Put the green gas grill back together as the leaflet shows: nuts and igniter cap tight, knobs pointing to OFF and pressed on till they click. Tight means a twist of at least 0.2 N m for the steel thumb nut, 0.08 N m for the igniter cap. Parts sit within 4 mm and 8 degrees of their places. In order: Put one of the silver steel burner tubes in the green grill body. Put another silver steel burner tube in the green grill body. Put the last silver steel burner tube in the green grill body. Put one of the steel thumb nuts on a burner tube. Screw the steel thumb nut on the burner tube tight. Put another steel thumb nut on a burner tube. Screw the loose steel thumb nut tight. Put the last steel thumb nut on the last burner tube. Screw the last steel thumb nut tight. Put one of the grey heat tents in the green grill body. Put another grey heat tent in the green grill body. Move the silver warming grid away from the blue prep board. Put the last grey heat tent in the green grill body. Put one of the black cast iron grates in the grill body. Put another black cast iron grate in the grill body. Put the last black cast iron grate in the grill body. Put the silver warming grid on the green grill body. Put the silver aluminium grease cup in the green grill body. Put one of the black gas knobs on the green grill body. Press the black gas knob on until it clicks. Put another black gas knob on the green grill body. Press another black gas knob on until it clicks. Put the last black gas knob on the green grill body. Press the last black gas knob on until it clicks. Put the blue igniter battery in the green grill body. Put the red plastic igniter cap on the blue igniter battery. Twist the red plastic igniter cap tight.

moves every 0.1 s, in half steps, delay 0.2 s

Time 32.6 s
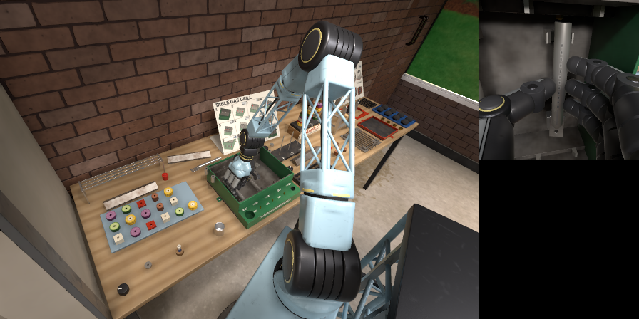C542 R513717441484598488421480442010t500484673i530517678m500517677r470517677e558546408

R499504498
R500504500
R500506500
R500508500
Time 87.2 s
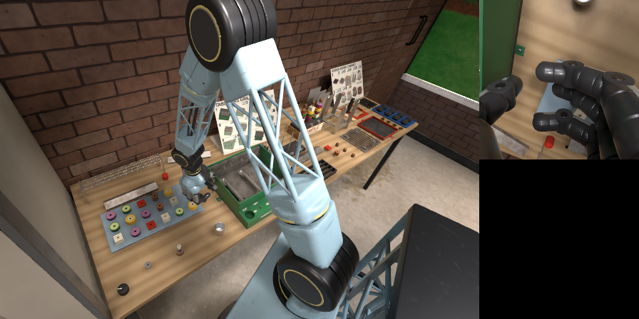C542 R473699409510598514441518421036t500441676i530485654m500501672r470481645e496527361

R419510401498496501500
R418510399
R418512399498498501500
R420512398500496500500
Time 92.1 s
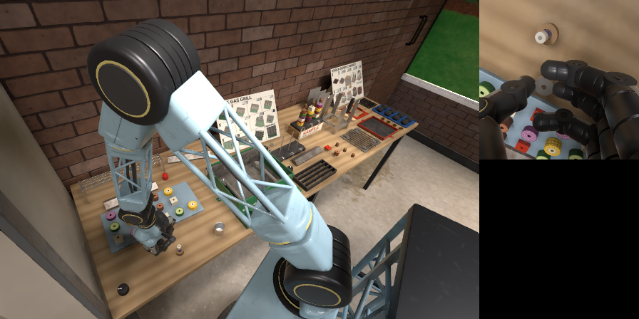C542 R445713370508599515448517416020t500458676i530489659m500502670r470481645e472536339

R572472602
R572470602500496500500e562480557
R570472598
R568472597502498499500e551486539
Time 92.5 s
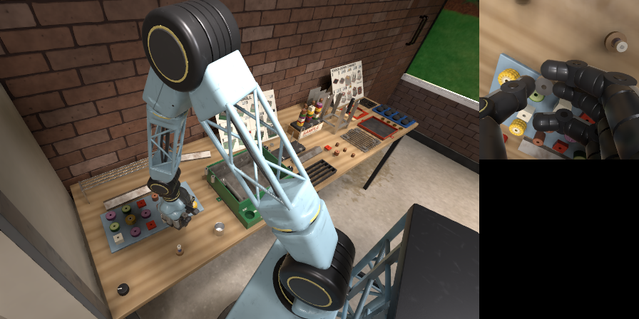C542 R461707392509599514450517415020t500458676i530489659m500502670r470481645e485531355

R568472597502496499500e543490527
R566472597e547492534
R567472599502498499500e559494543
R567472599502498499500e565494545
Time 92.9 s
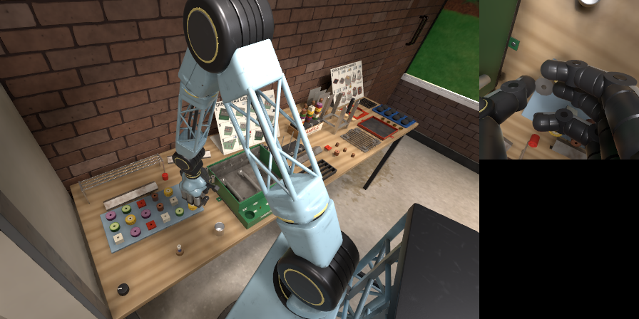C542 R476701413508599514453516413020t500458676i530489659m500502670r470481645e498527364

R569472599500496500500e567498545
R569472599500496500500
R572474602502496499500
R572476602502496499500
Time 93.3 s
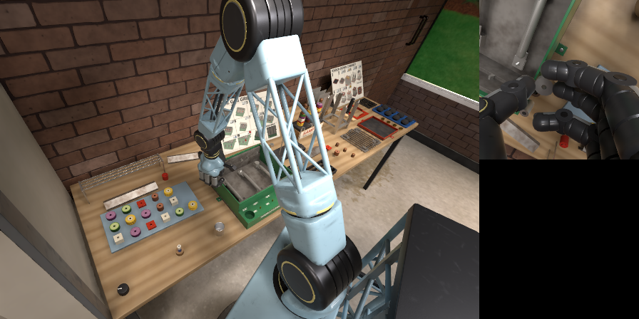C542 R490695435508599515455517412020t500458676i530489659m500502670r470481645e512526374

R572488602
R570508603500498500500
R559544589500496500500
R547578568
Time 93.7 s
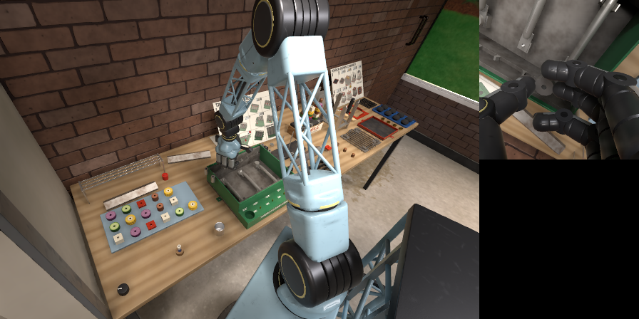C542 R506690456507599515457517411020t500458676i530489659m500502670r470481645e526528384

R528592540
R511590518
R503574503
R499554498
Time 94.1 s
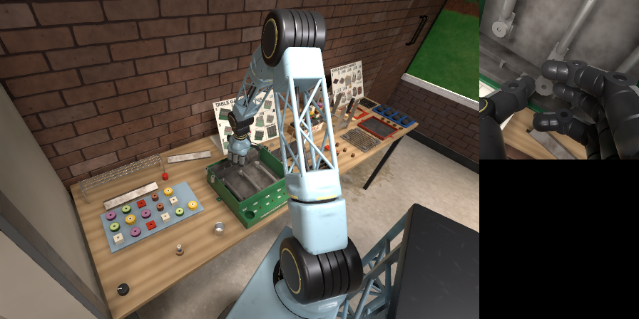C542 R516704472507599514459516410020t500458676i530489659m500502670r470481645e531540400

R499530498
hold
hold
hold
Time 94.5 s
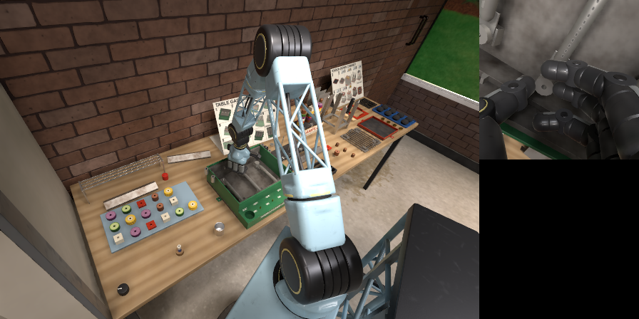C542 R517717472507599515459517411020t500458676i530489659m500502671r470481645e528548406

R498500499m500493496
R499504498498498501500m500490494
R502508499493498504500e520508513
R502508501m500490494e521510515
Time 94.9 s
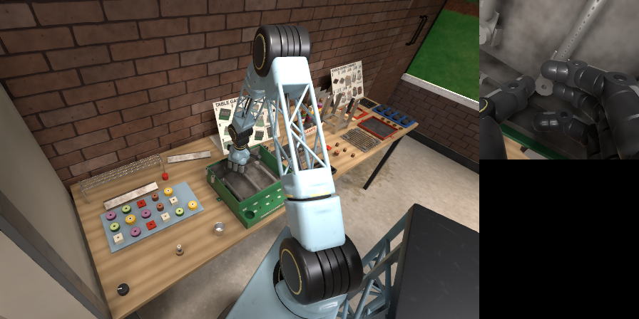C542 R517717472507599515459517411020t500459676i530489659m500502671r470481645e528548406

R502506499
R499504498
R499504498
R500506500
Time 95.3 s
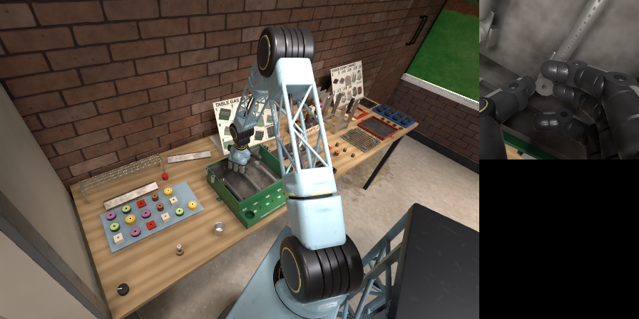C542 R517718472505599512459513410020t500459676i530489659m500502670r470481645e531550408

R500506500
R500504500
R502506499
R499510498
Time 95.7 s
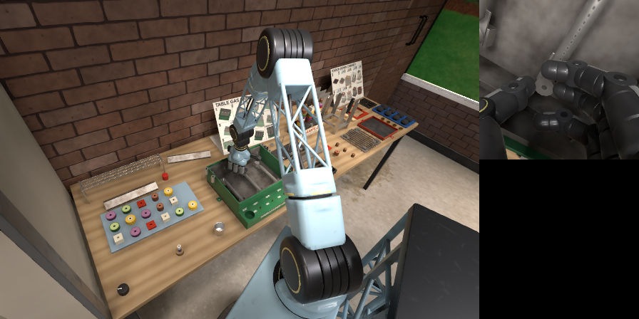C542 R517719472505599512459513410020t500459676i530489659m500502670r470481645e530550409

R499510498
R499508498
R500508500
hold
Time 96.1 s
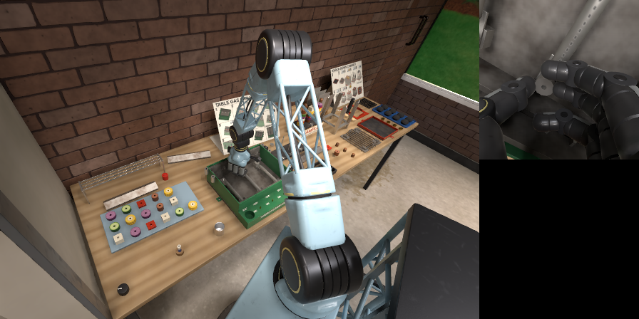C542 R517721472505599512459513410020t500459676i530489659m500502670r470481645e530551410

R500500500
R499500498
hold
hold
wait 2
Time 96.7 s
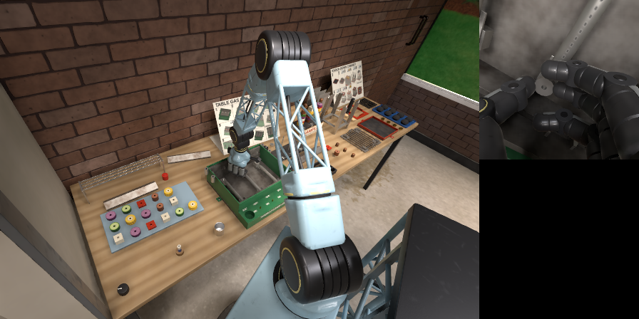C542 R517722472505599513459514410020t500459676i530489659m500502670r470481645e530552410

Rt500505499i500498498m500499500
R498500499498500501500t500481500i500496495m500505503
Rt500480501m500506504
Rt500480500i500497496m500507504
Rt500488499i500499498m500502502
Rt500498499m500499501
Rt500502499
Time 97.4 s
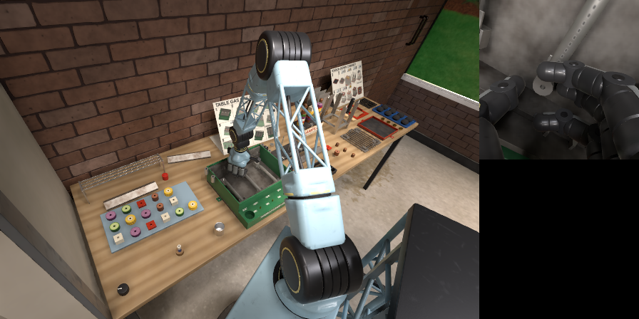C542 R517722472505599512459513410043t500441677i530486655m500508674r470481645e530552410

Rt500504500m500498501
hold
Rt500502500
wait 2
R481504493502500499500
R463510486
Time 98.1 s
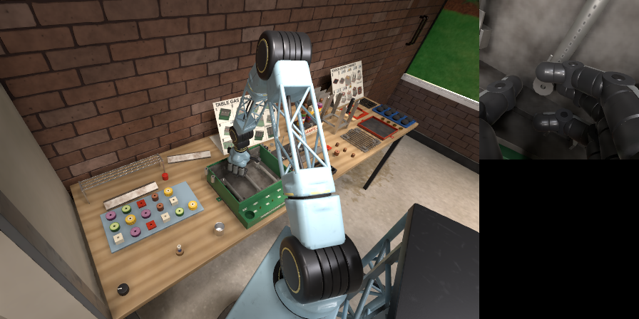C542 R517722472505599512459513410042t500441676i530485654m500506676r470481645e530552410

R466508470501500498500
R490502459
R520500455
R548500459t500508500
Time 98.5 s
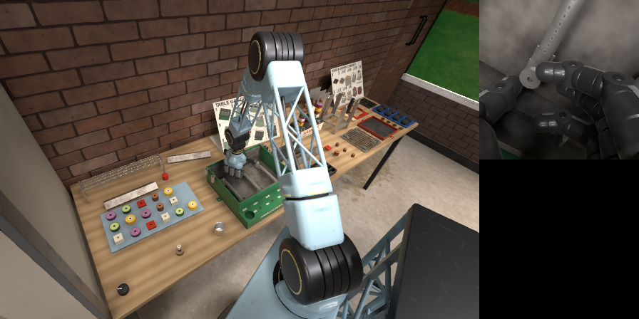C542 R512723469506599513459514410042t500441676i530485654m500506675r470480644e525552409

R553500482t500519501
R529502514t500520501
R499502538
R480500539t500507500
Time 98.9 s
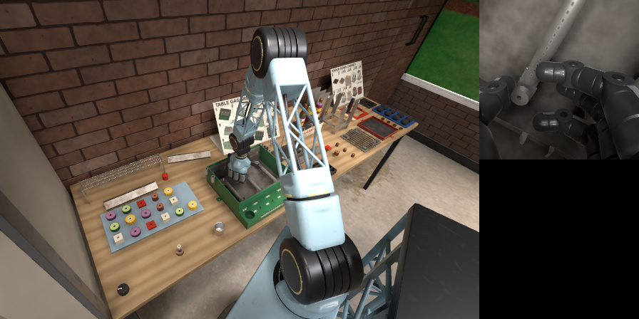C542 R519723463506599513460514410046t500437675i530485654m500506675r470481645e527550407

R463500523
R456500505
R469500480
R490500459
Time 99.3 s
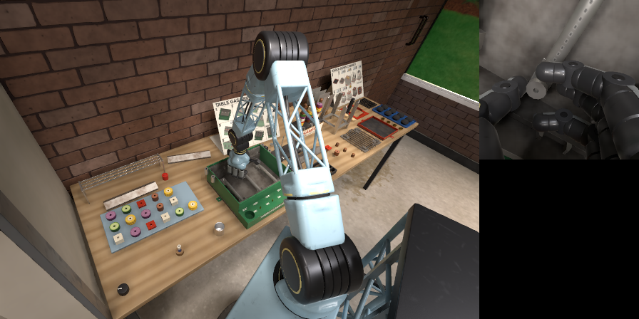C542 R515723470506599512459514410035t500449676i530485654m500506675r470481645e527553410

R519500451
R551500454
R562500476t500509500
R538500503
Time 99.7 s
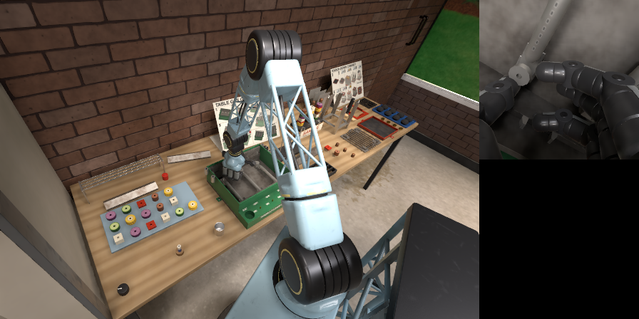C542 R511723467505599514461515409047t500436676i530485654m500506675r470481645e524551408

R497500534t500508500
R478502540
R465500523e474514503
R458500506
